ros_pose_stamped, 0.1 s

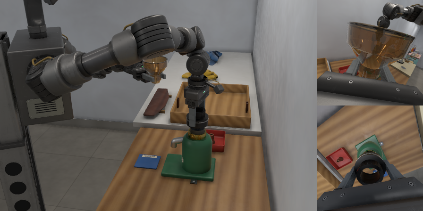R 556 -303 1002, 0 0 -100, -69 -72 0, 76. L 505 24 1050, 34 -94 0, -94 -34 0, 50. Base. Camera 134 -1313 1553, 24 88 -42, 96 -28 -2
right_pose: {position: {x: 0.5556, y: -0.3028, z: 1.0016}, orientation: {x: -0.928, y: 0.373, z: -0.001, w: 0.001}}
right_gripper: {position: 0.0763}
left_pose: {position: {x: 0.5049, y: 0.0238, z: 1.0499}, orientation: {x: 0.579, y: -0.406, z: 0.579, w: 0.406}}
left_gripper: {position: 0.0504}
base: {forward: 0.0000, left: 0.0000, turn_left: 0.000}

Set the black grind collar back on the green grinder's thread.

right_pose: {position: {x: 0.5565, y: -0.3036, z: 0.9811}, orientation: {x: -0.934, y: 0.356, z: -0.001, w: 0.000}}
right_gripper: {position: 0.0666}
left_pose: {position: {x: 0.5052, y: 0.0226, z: 1.0499}, orientation: {x: 0.579, y: -0.406, z: 0.579, w: 0.405}}
left_gripper: {position: 0.0400}
base: {forward: -0.0001, left: 0.0000, turn_left: 0.000}
